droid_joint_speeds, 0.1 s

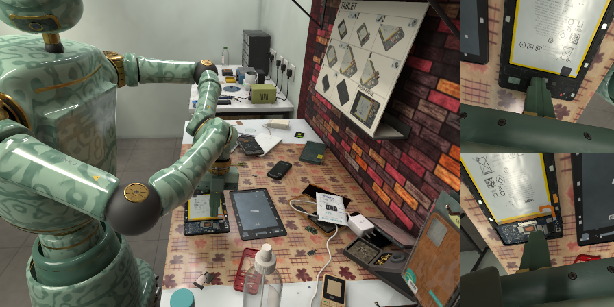R joints 82 11 -79 88 120 -137 22, 490 -43 46, -4 -20 -98, 97 23 -9, 0. L joints 99 29 -107 114 104 -89 37, 435 99 18, 1 1 -100, -97 -25 -1, 0. Torso joints 222. Base. Camera 606 -631 553, -11 87 -48, 99 13 1

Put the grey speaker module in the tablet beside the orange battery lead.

[-0.14, 0.70, 0.27, 0.45, -0.01, 0.11, 0.48, 0.66, -0.01, 0.04, 0.00, 0.01, -0.02, 0.02, -0.03, 1.00, 0.001, 0.000, 0.000, 0.00]
